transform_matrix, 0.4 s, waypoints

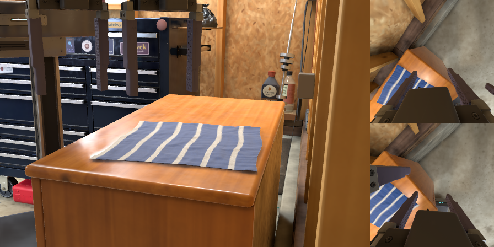R 730 67 903, 0 0 -100, 3 -100 0, 73. L 789 178 903, 0 0 -100, 0 -100 0, 80. Camera 1293 -59 989, -85 46 -24, 47 88 1
right matrix: 0.999 0.034 -0.002 0.730 0.034 -0.999 -0.001 0.067 -0.002 0.001 -1.000 0.903; gripper: 0.073
left matrix: 1.000 0.000 0.002 0.789 0.000 -1.000 0.002 0.178 0.002 -0.002 -1.000 0.903; gripper: 0.080

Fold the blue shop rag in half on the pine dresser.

right matrix: 0.884 0.468 -0.003 0.629 0.467 -0.883 0.051 0.137 0.022 -0.047 -0.999 0.903; gripper: 0.030
left matrix: 0.998 0.028 0.052 0.722 0.028 -1.000 0.006 0.279 0.052 -0.004 -0.999 0.903; gripper: 0.030
